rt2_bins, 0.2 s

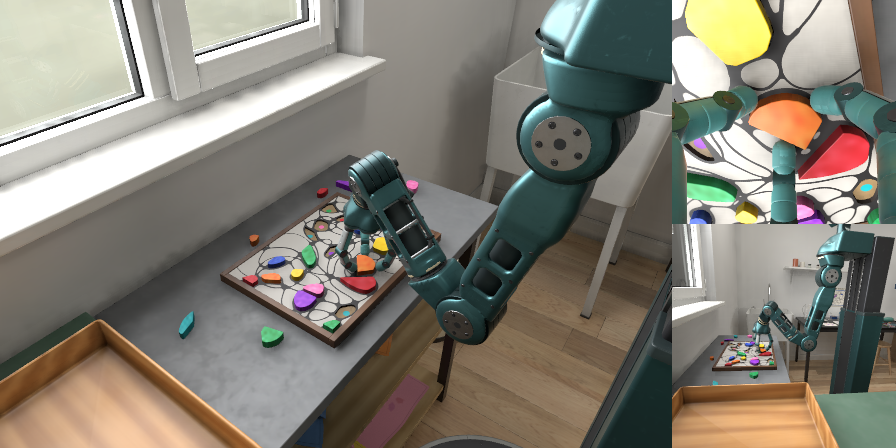R 399 -67 815, 0 0 -100, -61 79 0, 44, tips 0 -30 152, 26 15 153, -27 15 153. Base. Camera -17 576 1447, 49 -65 -58, -80 -60 -1

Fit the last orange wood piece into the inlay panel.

0 128 128 128 128 128 128 175 128 128 128 128 128 128 128 128 128 128 128 128
